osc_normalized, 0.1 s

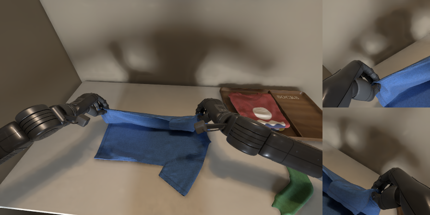R 472 -102 923, 36 22 -91, 92 8 38, 0, tips 16 45 122, 22 59 126, 4 57 124, -12 52 122, -27 54 109. L 465 275 921, 36 -21 -91, -92 4 -38, 0, tips 17 -47 121, 21 -59 126, 4 -54 124, -12 -51 122, -28 -53 109. Base. Head 6 41. Camera 118 9 1330, 69 7 -72, 10 -100 -1

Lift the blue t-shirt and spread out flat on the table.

[-0.043, -0.001, -0.005, 0.001, -0.009, -0.001, 1.00, 0.000, 0.000, 0.000, 0.000, 0.000, 0.000, 0.000, 0.000, 0.000, 0.000, 0.000, 0.000, 0.000, 0.000, 0.000, -0.041, 0.001, -0.003, 0.003, -0.003, 0.001, 1.00, 0.000, 0.000, 0.000, 0.000, 0.000, 0.000, 0.000, 0.000, 0.000, 0.000, 0.000, 0.000, 0.000, 0.000, 0.000, 0.000, 0.000, 0.000, 0.000, 0.000]
